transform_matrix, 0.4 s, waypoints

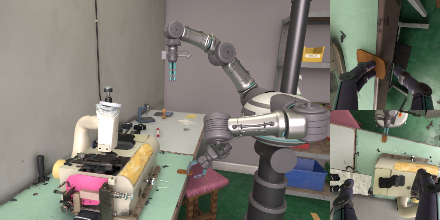R 376 -106 393, 0 0 -100, 0 100 0, 83, tips 0 -50 96, 8 49 97, -8 49 97. L 280 -93 1, 60 -17 -78, -75 21 -62, 24, tips 0 17 96, 8 -18 97, -8 -17 97. Camera 425 767 466, -3 -97 -22, -100 2 2
right matrix: -1.000 0.000 -0.001 0.376 0.000 1.000 0.000 -0.106 0.001 0.000 -1.000 0.393; gripper: 0.083; thumb: 0.000 -0.050 0.096; index: 0.008 0.049 0.097; middle: -0.008 0.049 0.097
left matrix: -0.270 -0.753 0.600 0.280 -0.963 0.212 -0.166 -0.093 -0.002 -0.622 -0.783 0.001; gripper: 0.024; thumb: 0.000 0.017 0.096; index: 0.008 -0.018 0.097; middle: -0.008 -0.017 0.097

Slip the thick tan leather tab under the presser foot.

right matrix: -1.000 0.000 0.000 0.377 0.000 1.000 0.000 -0.106 0.000 0.000 -1.000 0.393
left matrix: -0.499 -0.578 0.646 0.282 -0.867 0.328 -0.376 -0.090 0.006 -0.747 -0.664 -0.003; gripper: 0.008; index: 0.008 -0.011 0.095; middle: -0.008 -0.015 0.096
